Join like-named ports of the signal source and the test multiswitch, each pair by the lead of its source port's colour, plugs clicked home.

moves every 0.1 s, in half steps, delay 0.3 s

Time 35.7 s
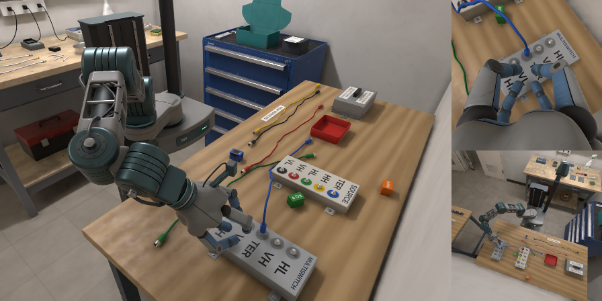C535 R506622352561577520475543413031t500475657i525500657m500525657r474500657e441551393

hold
hold
hold
hold
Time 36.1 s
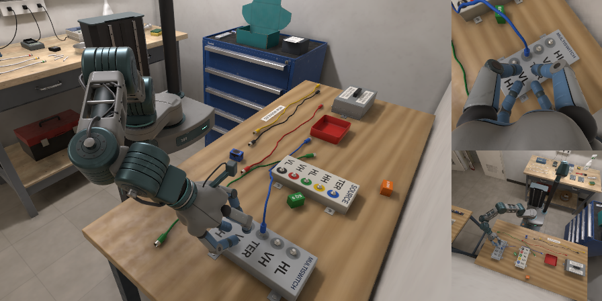C535 R506622352561577520475543413031t500475657i525500657m500525657r474500657e441551393

hold
hold
hold
hold
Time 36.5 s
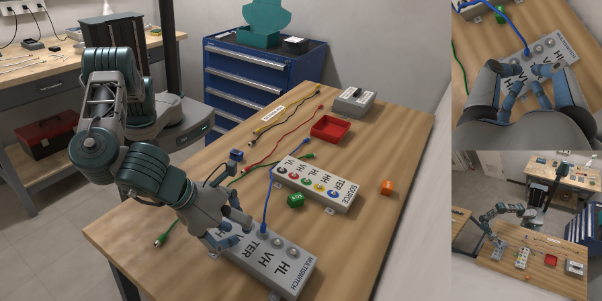C535 R506622352561577520475543413031t500475657i525500657m500525657r474500657e441551393

hold
hold
hold
hold
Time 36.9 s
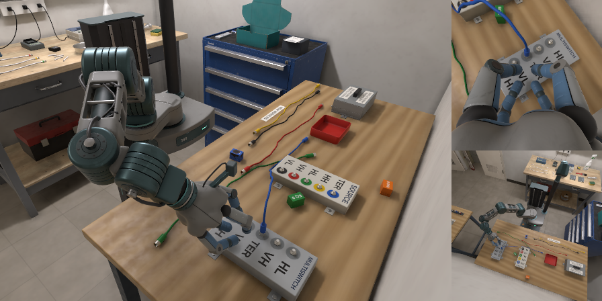C535 R506622352561577520475543413031t500475657i525500657m500525657r474500657e441551393

hold
hold
hold
hold
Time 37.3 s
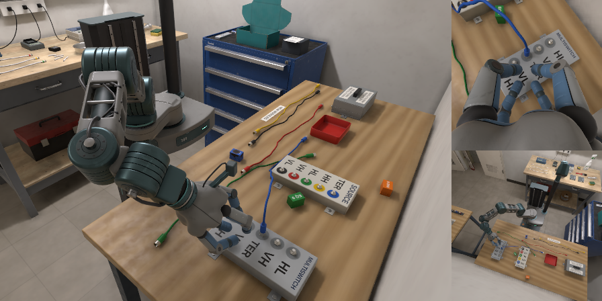C535 R506622352561577520475543413031t500475657i525500657m500525657r474500657e441551393

hold
hold
hold
hold
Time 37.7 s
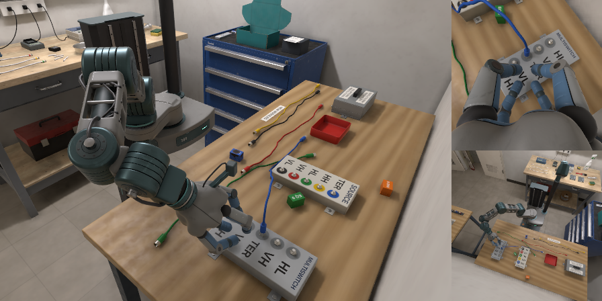C535 R506622352561577520475543413031t500475657i525500657m500525657r474500657e441551393

hold
hold
hold
hold
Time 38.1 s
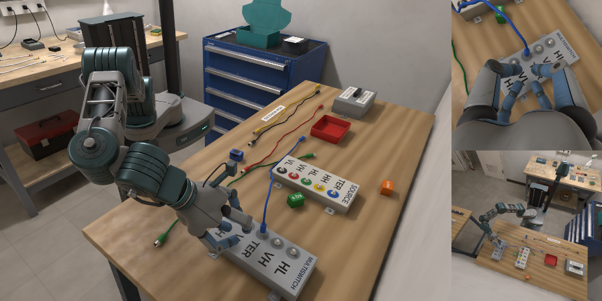C535 R506622352561577520475543413031t500475657i525500657m500525657r474500657e441551393

hold
hold
hold
hold
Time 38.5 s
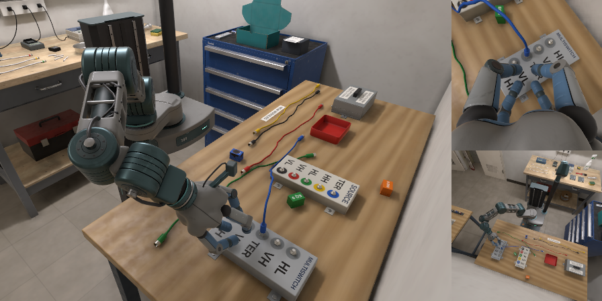C535 R506622352561577520475543413031t500475657i525500657m500525657r474500657e441551393

hold
hold
hold
hold
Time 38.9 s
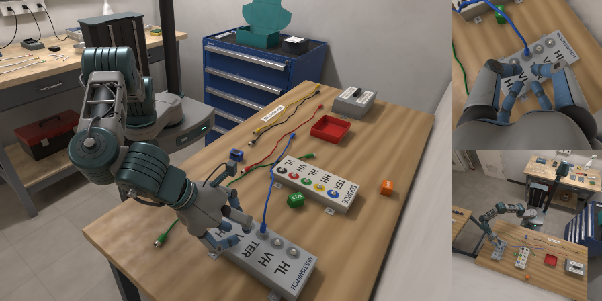C535 R506622352561577520475543413031t500475657i525500657m500525657r474500657e441551393

hold
hold
hold
hold
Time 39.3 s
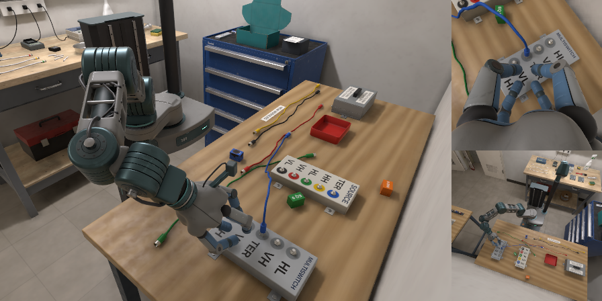C535 R506622352561577520475543413031t500475657i525500657m500525657r474500657e441551393

hold
hold
R498490499
R496478502498498499500
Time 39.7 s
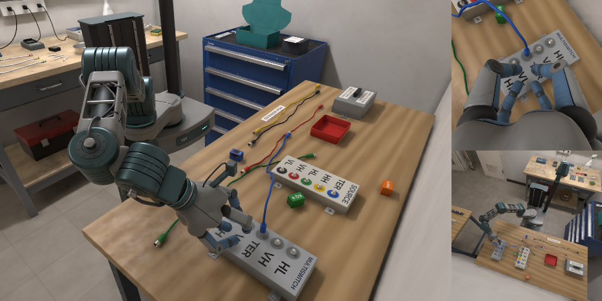C535 R506622352561577520475543413031t500475657i525500657m500525657r474500657e441551393

R486464517495490497500
R474458538491482495500
R470466573487468490500
R476484604482456487500e463460557
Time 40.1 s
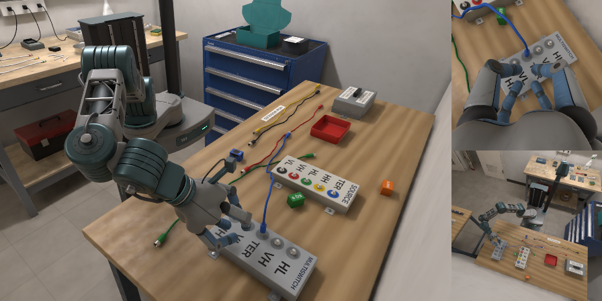C535 R505618354561577521478542412031t500475657i525500657m500525657r474500657e440550394

R496496624479448484500e471462567
R516498633478446483500e486466566
R539500635477444480500
R551500633477444480500
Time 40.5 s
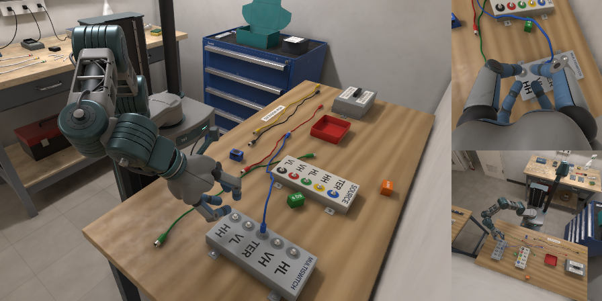C535 R501613373561574528507530405031t500475657i525500657m500525657r474500657e433541406

R559502628478446478500
R562502625478446478500
R566500623479446476500
R572500621479446476500
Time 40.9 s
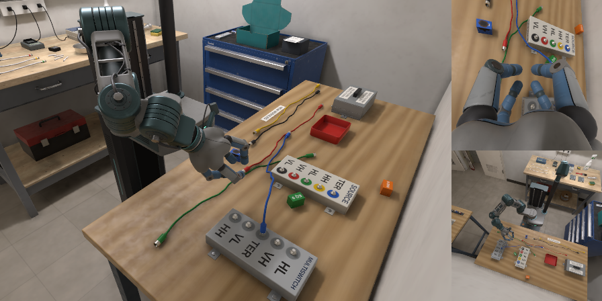C535 R510613401558571539547510412031t500475657i525500657m500525657r474500657e435536417

R576500617480446475500e546504524
R577500615481448473500
R577500615481448473500
R580504614482448471500
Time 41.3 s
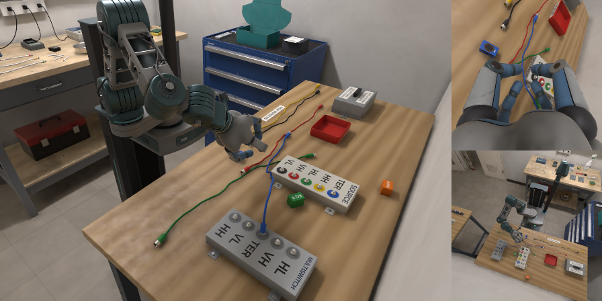C535 R525613427552569550577487437031t500475657i525500657m500525657r474500657e444534424

R583512614482448471500
R579524607483452470500
R571542593485458473500
R558556577490466478500e573542509
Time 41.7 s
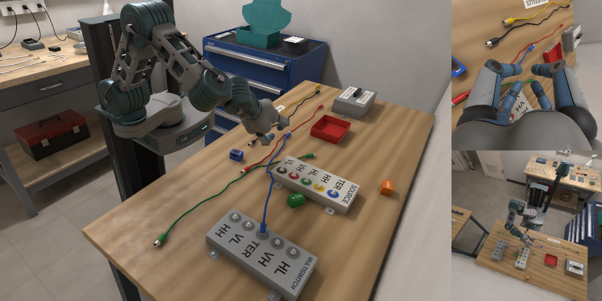C535 R541614451545566560589464473031t500475657i525500657m500525657r474500657e458536428

R537552549495478485500
R517536523498490492500
R506516506
R500506500498500499500
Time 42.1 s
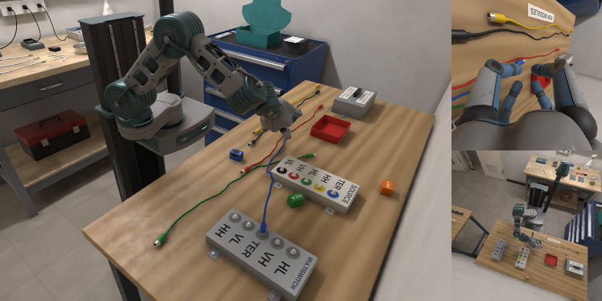C535 R553624468539565565586449499031t500475657i525500657m500525657r474500657e474543430

hold
hold
hold
R503514499501500498500
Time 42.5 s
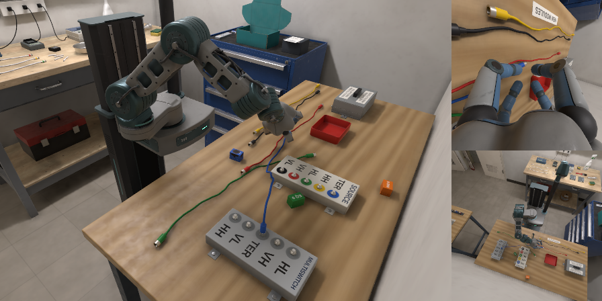C535 R554626469539565565585447501031t500475657i525500657m500525657r474500657e475544430

R504530500
R504540500499498497500
R503540502
R502530501
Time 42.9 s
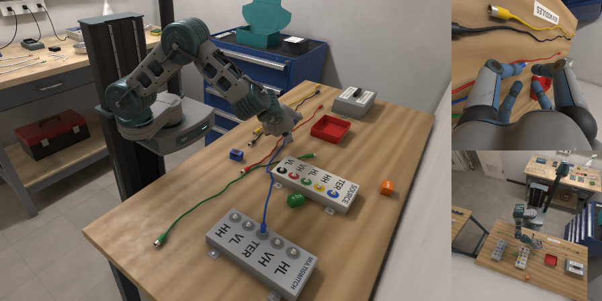C535 R554629468540564566585447501031t500475657i525500657m500525657r474500657e476546429

R500518500
R504508505
R509504512
R520502530t500498501
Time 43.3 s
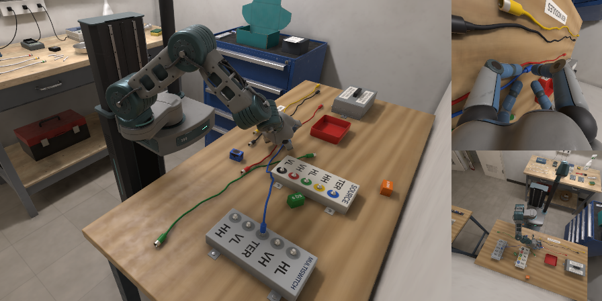C535 R554635469540564566584446502031t500475657i525500657m500525657r474500657e479549429

R526502543
R523502541t500497501
R515502527t500496502
hold
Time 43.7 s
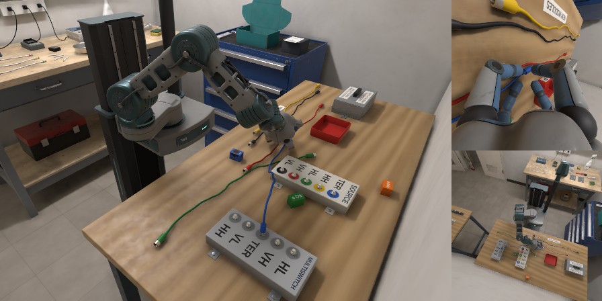C535 R558636474540564566584446502030t500476656i525500657m500525657r474500657e482549431

R503502506
Rt500495502
hold
hold
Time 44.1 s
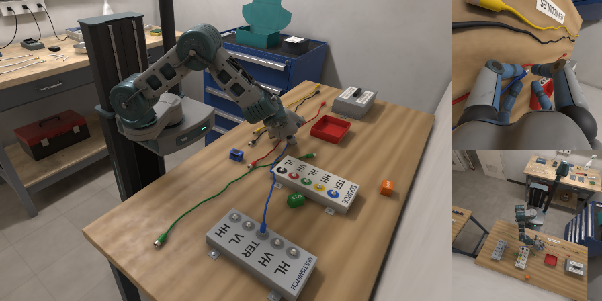C535 R560636477540564566584446502030t500476657i525500657m500525657r474500657e484549433

Rt500495502
Rt500503501i496500500m500496500r505500500
R501508503t500504500
R501510503t500505500i496500500r505500500
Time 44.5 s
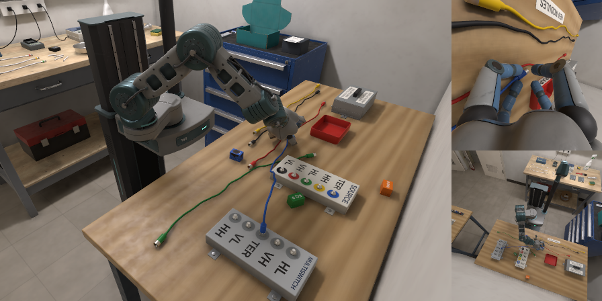C535 R560635477540564566584446502031t500475657i525500657m500525657r474500657e484549433

R502510501t500504500i496500500m500496500r499500500
R502510501t500503501i496500500m500496500r498500500
R502510501t500503501i496500500m500496500
Rt500503501i496500500m500496500
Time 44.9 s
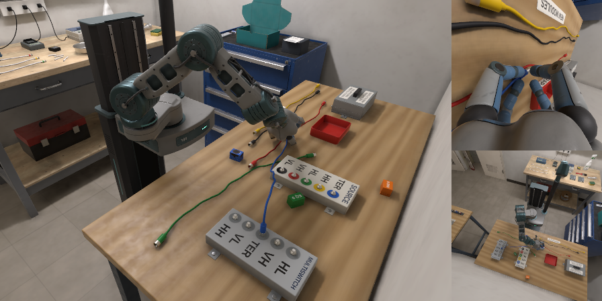C535 R559637477540564566584446502019t500483656i521500657m500521657r479500657e484549433

R502508501t500503501i496500500m500496500
Rt500504500i496500500m500496500
R500508500t500504500i495500500m500496500
Rt500505500i495500500m500496500
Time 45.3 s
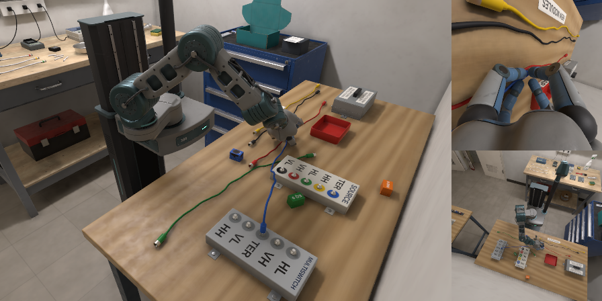C535 R560637477540564566584446502010t500487657i516500657m500516657r479500656e484550433

Rt500505500i495500500m500496500
Rt500506499i494500499m500496500
Rt500507499i493500499m500495500
Rt500508499i493500499m500495500
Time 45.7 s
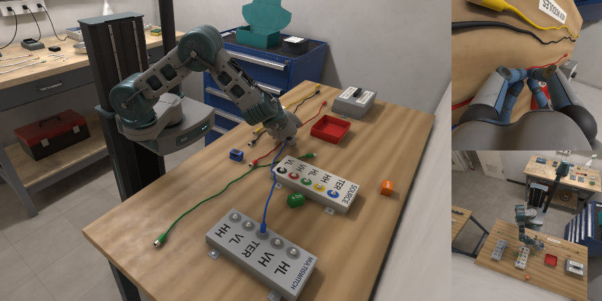C535 R560637477540564566584445502003t500490659i513500658m500512657r479500656e484550433

Ri492500498m500494499
Ri490500498m500493499
Ri489500497m500492498
Rt500512494i485500492m500488494r505500498
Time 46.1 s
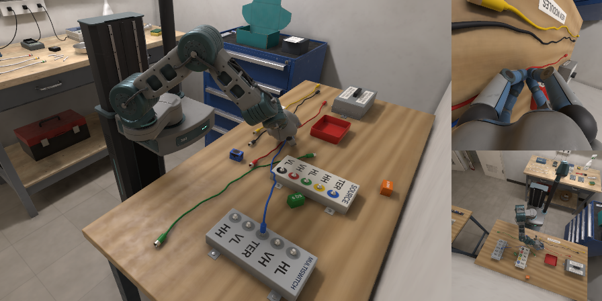C535 R560637477540564566584445502000t500492660i512500660m500510659r479500656e484550433

Ri484500491m500488493r506500498
hold
hold
R502506501
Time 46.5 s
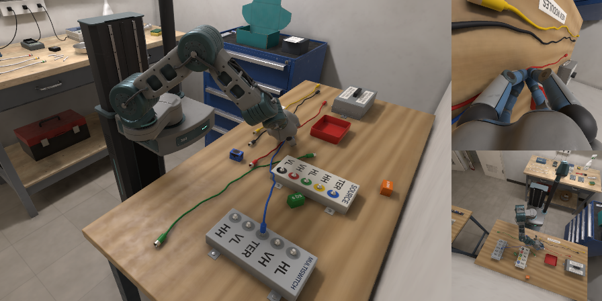C535 R559637477540564566584445502000t500493660i512500661m500509659r480500656e484550433

R503504499t500509495i487500493m500491495r504500499
R501498498t500498497i498500495m500502497r501500500
R501494498t500484499i510500496m500513498r496500501
R501492498t500481499i513500497m500516499r494500501
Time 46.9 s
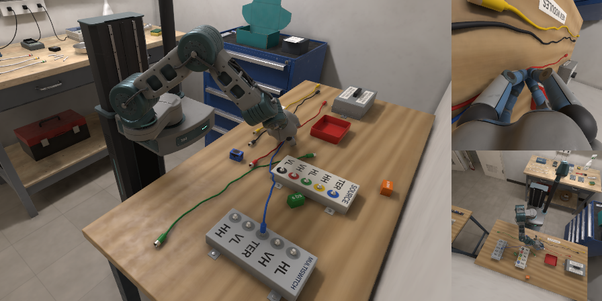C535 R560637477540564566584446502000t500493660i512500661m500509659r480500656e484550433

R498490496t500486499m500514500
R493486492t500490499i507500500
R488478484r499500500
R484468475t500498500
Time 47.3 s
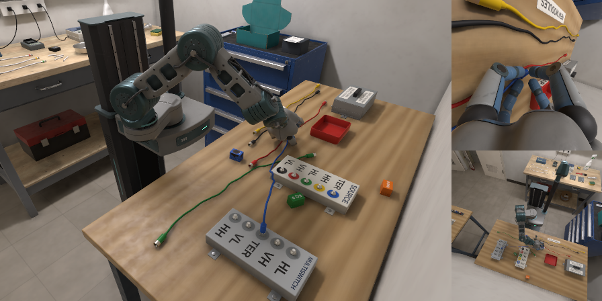C535 R560636477540564566584446502026t500478658i523500657m500522657r475500657e484549433

R481464469t500501500
R480466466
R485474473
R491484483t500501500
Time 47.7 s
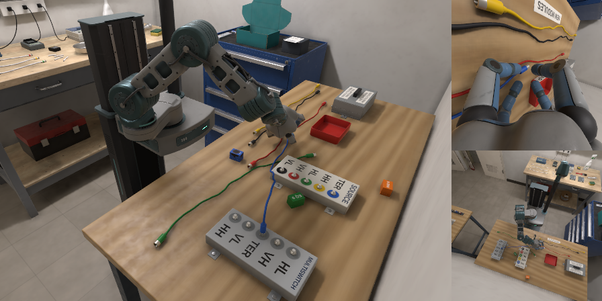C535 R557630472540564565584446502034t500473657i525500657m500526657r474500657e479546431

R495492493
hold
hold
hold
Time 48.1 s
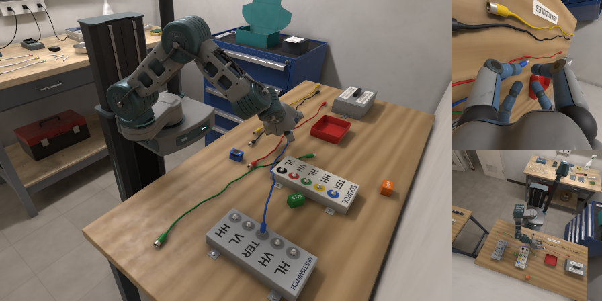C535 R554626468540564566584446502032t500474657i525500657m500526657r474500657e475544429

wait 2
R504516500500496500500e509516496
R509532500500492500500e524528491
R510544499500492500500e528536488
R507544499500494500500e527530490
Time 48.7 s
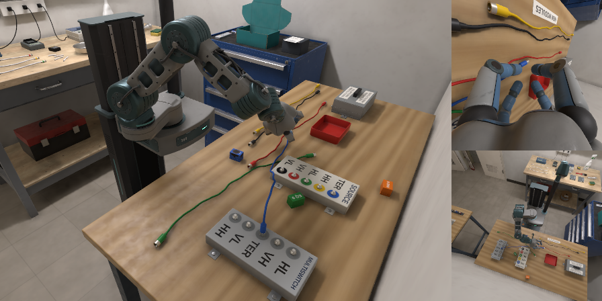C535 R554626468540564566584446502032t500474657i525500657m500526657r474500657e476545429

R502532501
R502518501
R502508504
R504504509
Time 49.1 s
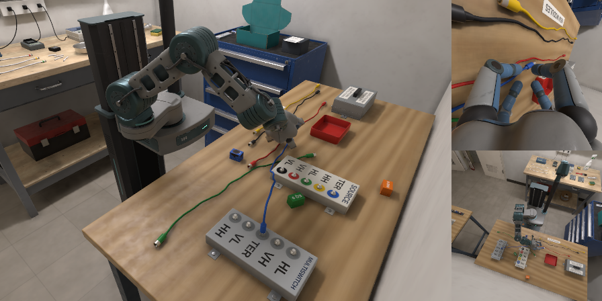C535 R556634468536564568584446506032t500474657i525500657m500526657r474500657e482551427

R513504521
R520502534t500498501
R522502542t500497501
R520502541t500497502
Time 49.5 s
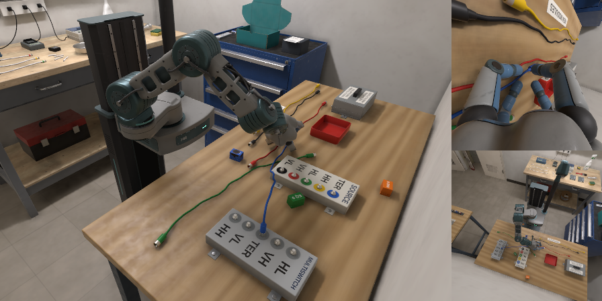C535 R556636469536564568584446506031t500476657i525500657m500526657r474500657e483551428

R514502531t500496502
R509502517
hold
Rt500495502
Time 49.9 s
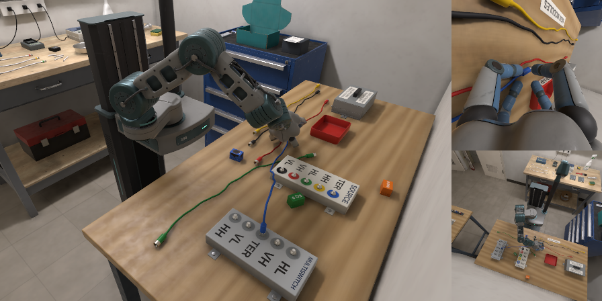C535 R560636476536564568584446506030t500476657i525500657m500526657r474500657e486551431

hold
hold
R500506504t500503501i495500500m500495500r504500500
R500510504t500504500
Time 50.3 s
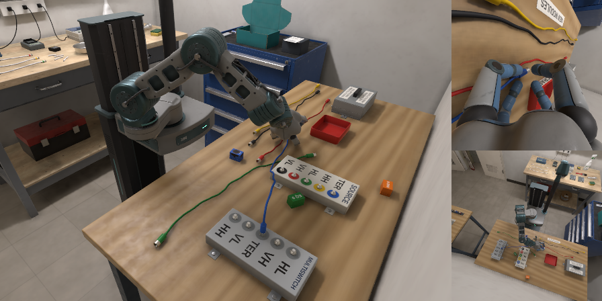C535 R561635477536564568584446506031t500476657i525500657m500526657r474500657e486551432

R502510505t500504500i495500500m500495500r504500500
R502510504t500504500i495500500m500495500r505500500
R502510501t500503501i495500500m500495500
R502510501t500497501i495500500m500495500r499500500
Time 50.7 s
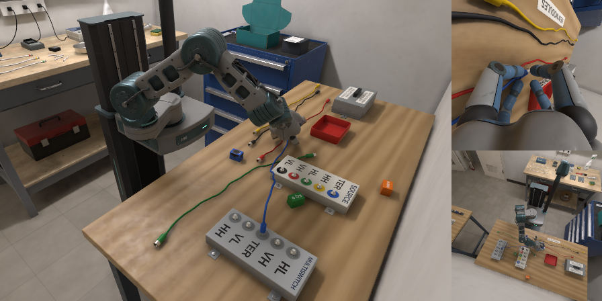C535 R561636478536564568584446506021t500481657i521500657m500521657r478500657e487551432

Ri495500500m500495500
R502510501i495500500m500495500
Ri495500500m500495500
Ri495500500m500495500
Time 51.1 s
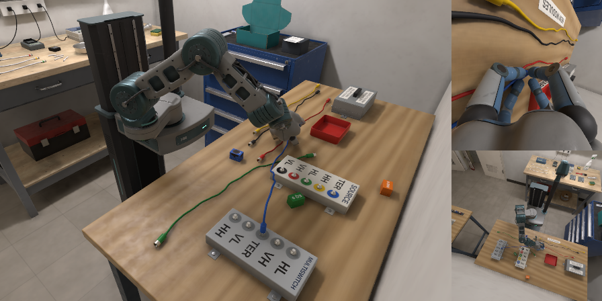C535 R561637478536564568584446506013t500484656i515500658m500516657r479500657e487552432

Ri495500500m500495500
Ri494500500m500494500
Ri493500499m500493499
Ri492500499m500492499
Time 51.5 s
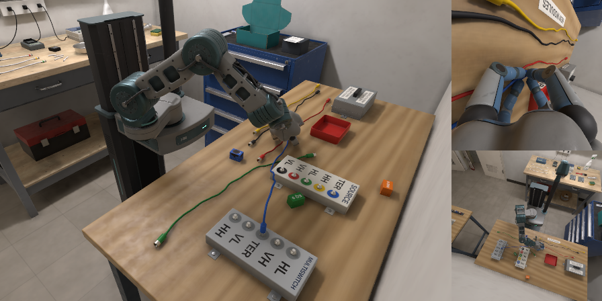C535 R561637478536564568584446506009t500484655i511500658m500512658r479500657e487552432

Ri492500498m500492498
Rt500501500i487500493m500487493r507500498
Rt500502500r507500497
Ri487500492m500487492
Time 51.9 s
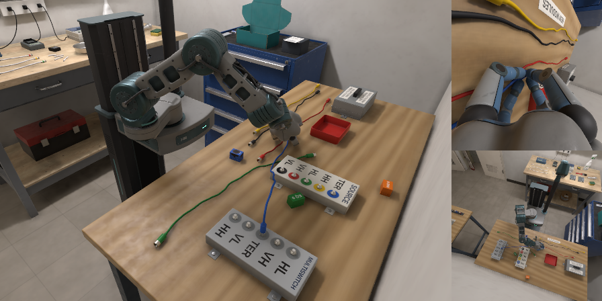C535 R561637478536564568584446506008t500484655i510500661m500510661r479500657e487552432

hold
hold
hold
hold
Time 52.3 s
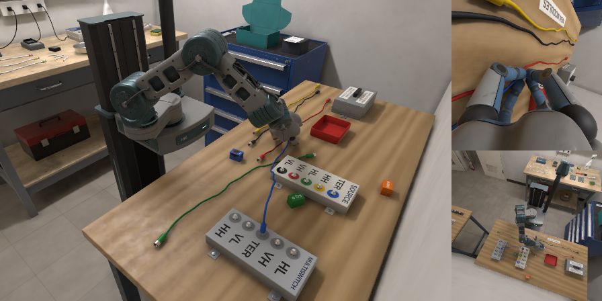C535 R561637478536564568584446506004t500486655i509500660m500510659r483500655e487552432

R502500501
R500496500t500496501i494500495m500494495r500500501
R500494500t500492502i507500498m500507498r494500502
R498492499t500489502i515500498m500515498r490500503
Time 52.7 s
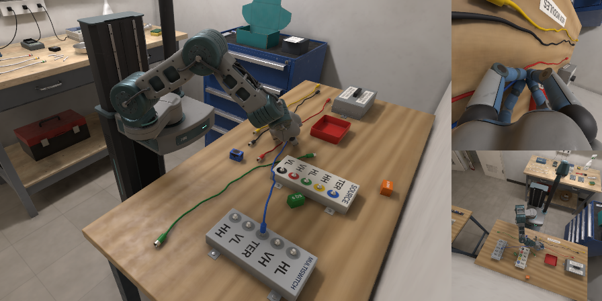C535 R561637478536564568584446506004t500486655i509500660m500510659r484500655e487552432

R496488495t500490502i515500499m500514499
R493482489t500492502m500510500
R488472477t500494501
R484464468t500499500
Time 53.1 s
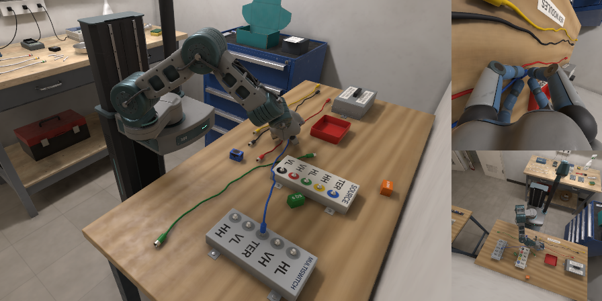C535 R561636477536564568584446506025t500477657i521500657m500521657r477500657e486551432

R483464465t500502500
R483468470
R489480480
R494490487
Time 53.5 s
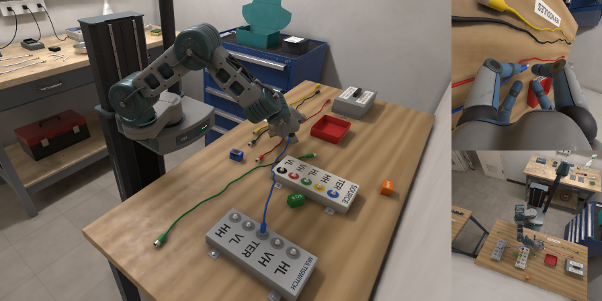C535 R558629471536564567584446506033t500473658i526500657m500525658r475500658e481547430

R498496495
hold
hold
R497506485500498500500
